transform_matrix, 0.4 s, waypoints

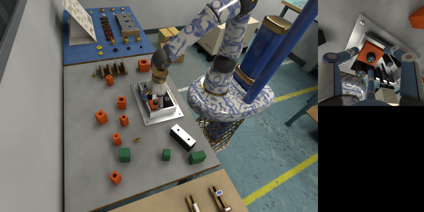R 448 54 87, 2 -7 -100, 2 -100 7, 72, tips 0 -41 146, 37 21 147, -43 24 147. Base. Camera 653 561 705, -26 -59 -77, -94 33 7
matrix: 1.000 0.015 0.024 0.448 0.017 -0.997 -0.070 0.054 0.023 0.071 -0.997 0.087; gripper: 0.072; thumb: 0.000 -0.041 0.146; index: 0.037 0.021 0.147; middle: -0.043 0.024 0.147
base: 0.000 0.000 0.000

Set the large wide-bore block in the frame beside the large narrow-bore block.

matrix: 1.000 0.015 0.023 0.447 0.016 -0.997 -0.071 0.053 0.022 0.071 -0.997 0.119; gripper: 0.080; thumb: 0.000 -0.046 0.146; index: 0.041 0.024 0.147; middle: -0.041 0.024 0.147
